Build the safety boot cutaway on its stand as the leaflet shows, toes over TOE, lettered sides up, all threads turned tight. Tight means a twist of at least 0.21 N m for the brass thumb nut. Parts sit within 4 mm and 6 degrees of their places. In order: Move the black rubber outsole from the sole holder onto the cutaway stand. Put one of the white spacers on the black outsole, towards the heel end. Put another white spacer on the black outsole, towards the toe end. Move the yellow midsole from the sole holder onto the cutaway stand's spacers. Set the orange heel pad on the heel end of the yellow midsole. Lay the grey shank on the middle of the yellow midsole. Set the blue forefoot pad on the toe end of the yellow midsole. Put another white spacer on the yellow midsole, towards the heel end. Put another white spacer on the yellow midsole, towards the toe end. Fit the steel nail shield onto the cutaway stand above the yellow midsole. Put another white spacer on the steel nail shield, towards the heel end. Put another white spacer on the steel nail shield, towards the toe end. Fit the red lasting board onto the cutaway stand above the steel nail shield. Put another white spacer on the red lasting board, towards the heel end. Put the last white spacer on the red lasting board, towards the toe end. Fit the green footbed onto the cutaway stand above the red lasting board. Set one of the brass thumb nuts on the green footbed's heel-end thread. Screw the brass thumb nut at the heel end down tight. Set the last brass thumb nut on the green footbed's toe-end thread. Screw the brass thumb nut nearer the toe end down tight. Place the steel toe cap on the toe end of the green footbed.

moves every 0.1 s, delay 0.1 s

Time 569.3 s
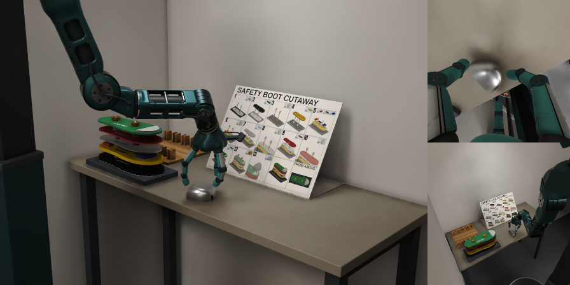C516 R502634629500600500467500406090t500433653i522513652m442533653e435563592

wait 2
R500507502499499500500
R500515503499498500500
R500520502
R500521501
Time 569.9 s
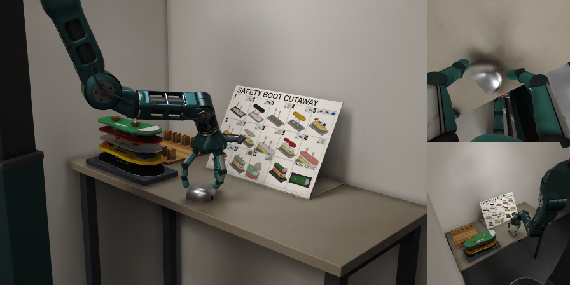C516 R502637629500600499468500405090t500433653i522513652m442533653e436563592

R500520501
R500517500
R500510500
hold
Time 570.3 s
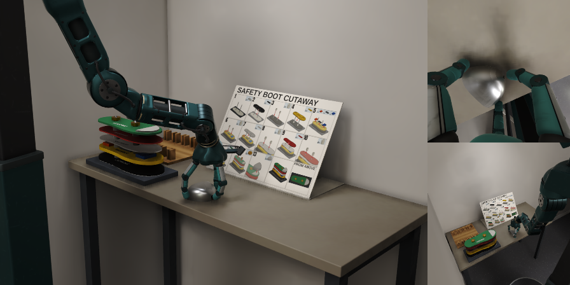C516 R502645630500600499469499405090t500433653i522513652m442533653e439562593

hold
hold
Rt500515500m518489500
Rm519489501
Rm517490501
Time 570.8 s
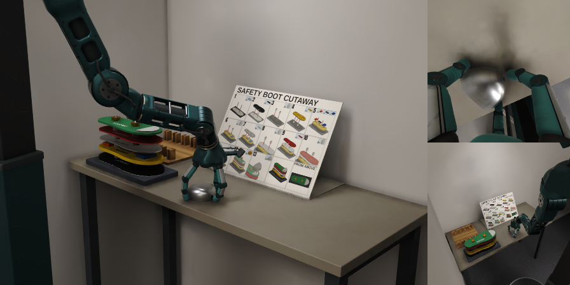C516 R502646630500600500469500405089t500433653i522513652m443533653e440562594

Rt500509499m516491500
Rt500514498m517490499
Rt500519498
Rt500524497
